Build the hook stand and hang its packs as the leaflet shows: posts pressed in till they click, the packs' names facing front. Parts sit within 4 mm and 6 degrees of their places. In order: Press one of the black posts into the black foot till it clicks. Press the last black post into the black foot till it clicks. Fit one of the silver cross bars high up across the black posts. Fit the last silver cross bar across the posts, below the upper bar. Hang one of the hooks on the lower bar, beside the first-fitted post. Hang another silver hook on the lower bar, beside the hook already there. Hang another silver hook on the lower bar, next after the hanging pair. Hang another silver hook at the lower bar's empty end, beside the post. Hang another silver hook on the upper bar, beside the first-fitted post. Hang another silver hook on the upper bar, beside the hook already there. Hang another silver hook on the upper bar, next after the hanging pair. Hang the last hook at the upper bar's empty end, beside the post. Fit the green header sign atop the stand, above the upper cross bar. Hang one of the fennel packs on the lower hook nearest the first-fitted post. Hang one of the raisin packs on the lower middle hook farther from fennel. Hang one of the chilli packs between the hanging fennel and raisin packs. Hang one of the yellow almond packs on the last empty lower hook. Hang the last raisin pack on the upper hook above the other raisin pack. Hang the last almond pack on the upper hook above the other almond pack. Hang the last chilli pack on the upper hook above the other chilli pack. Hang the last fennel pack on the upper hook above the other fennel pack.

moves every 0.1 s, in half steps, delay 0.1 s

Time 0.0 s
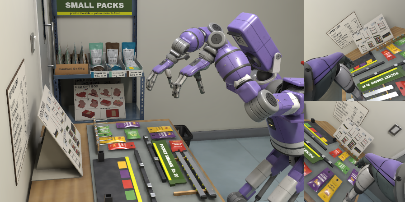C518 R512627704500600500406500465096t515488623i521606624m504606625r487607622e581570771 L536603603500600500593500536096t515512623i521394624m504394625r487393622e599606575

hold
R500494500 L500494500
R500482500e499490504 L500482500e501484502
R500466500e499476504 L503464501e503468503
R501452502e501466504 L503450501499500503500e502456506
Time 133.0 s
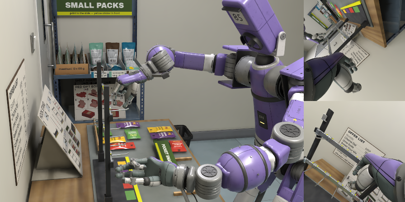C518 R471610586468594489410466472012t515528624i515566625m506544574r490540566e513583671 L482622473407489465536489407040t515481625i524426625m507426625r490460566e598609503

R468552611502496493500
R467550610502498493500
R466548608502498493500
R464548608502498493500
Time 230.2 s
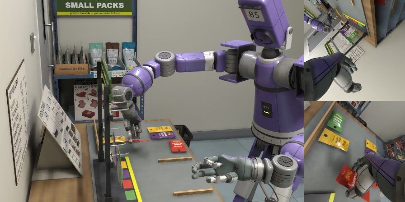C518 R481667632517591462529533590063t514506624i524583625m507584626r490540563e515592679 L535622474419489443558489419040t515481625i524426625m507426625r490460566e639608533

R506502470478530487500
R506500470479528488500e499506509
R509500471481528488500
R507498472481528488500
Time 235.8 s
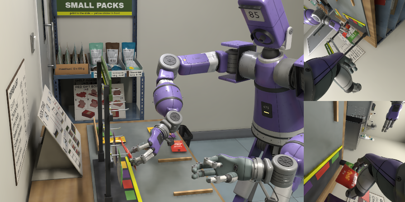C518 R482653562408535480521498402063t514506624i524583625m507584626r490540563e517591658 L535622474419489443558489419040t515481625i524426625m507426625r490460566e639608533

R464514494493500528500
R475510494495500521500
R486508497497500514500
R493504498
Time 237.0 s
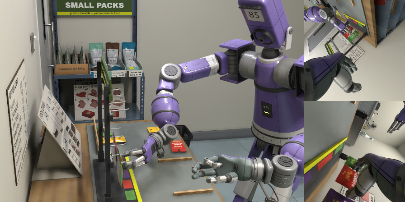C518 R475655561404516479521498402064t514505624i524584625m507584626r490540563e520601654 L535622474419489443558489419040t515481625i524426625m507426625r490460566e639608533

Rt500498500i500503500m500503500
Rt500497500i500504500m500504500
Rt500495500i500507500m500507500r500500502
Rt501497500
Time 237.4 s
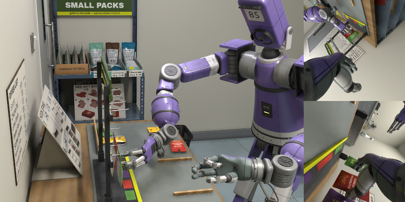C518 R475655561404516479521498402070t514503624i524587625m507588626r490540563e520601654 L535622474419489443558489419040t515481625i524426625m507426625r490460566e639608533

Rr500500502
hold
R517498505r500500501
R548492510e496488506
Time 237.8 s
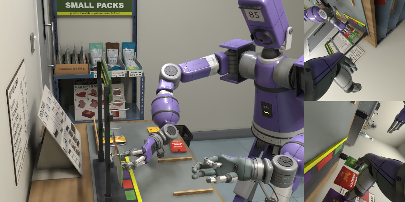C518 R475655561404516479521498402077t515500624i524592625m507593626r490540565e520601654 L535622474419489443558489419040t515481625i524426625m507426625r490460566e639608533

R563492528501494502500e488492532
R560494555503484508500e482500568
R527502582503478508500e479500601
R484504599504474501500e483498629
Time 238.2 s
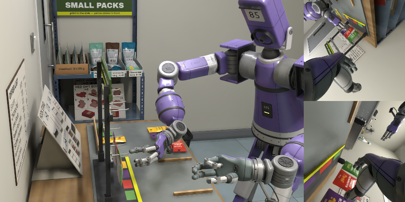C518 R487654568405514472528500404077t515500624i524592625m507593626r490540566e517600661 L535622474419489443558489419040t515481625i524426625m507426625r490460566e639608533

R459512610507476491500
R453510612510482480500
R455508612512490468500
R454508614516496460500e518468610
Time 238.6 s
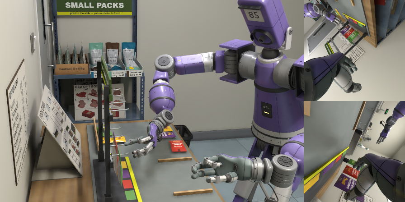C518 R480656590412524459542501409077t515500624i524592625m507593626r490540566e516598688 L535622474419489443558489419040t515481625i524426625m507426625r490460566e639608533

R457508611516500456500e524470596
R457508611517504452500
R456508614517508447500
R456508614518510445500
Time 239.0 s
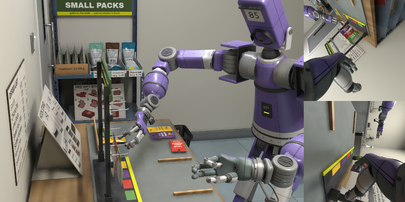C518 R472659614425556464541497409077t515500624i524592625m507593626r490540566e521592709 L535622474419489443558489419040t515481625i524426625m507426625r490460566e639609533

R459508610520510444500
R457508611521512441500
R456508609523514439500
R456510609524514436500
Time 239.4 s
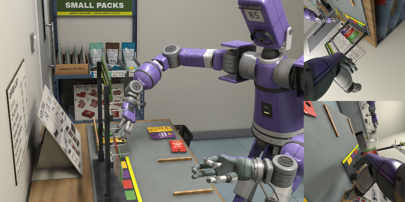C518 R465662638453586479532495405077t515500624i524592625m507593626r490540566e525591718 L535622474419489443558489419040t515481625i524426625m507426625r490460566e639609533

R460514597521514441500
R467524580519512451500
R473530567516510460500
R482540545511506473500
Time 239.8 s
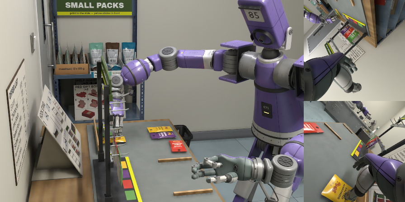C518 R460666658489599494522497403077t515500624i524592625m507593626r490540566e521592709 L535622474419489443558489419040t515481625i524426625m507426625r490460566e639609533

R491552522508504487500
R496544506
R496524501502500499500
R498504501
